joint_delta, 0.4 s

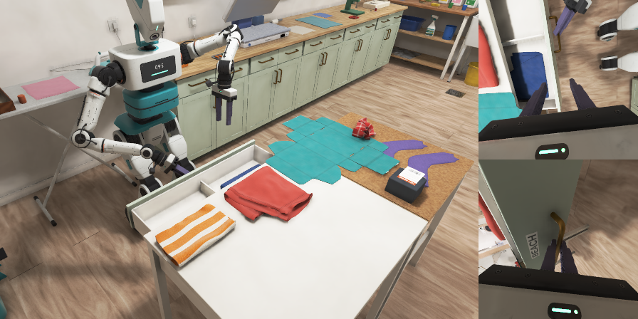R joints 10 40 -46 105 -161 27 132, 497 -98 36, 67 50 -55, -64 1 -77, 12. L joints 120 26 -118 92 116 -69 -35, 502 104 294, 8 -10 -99, -100 3 -9, 59. Torso joints 322. Base. Camera 1533 -891 1099, -55 60 -59, 72 69 3

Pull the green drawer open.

R374506563580457501484488 L501499500501499500502500 B500500500
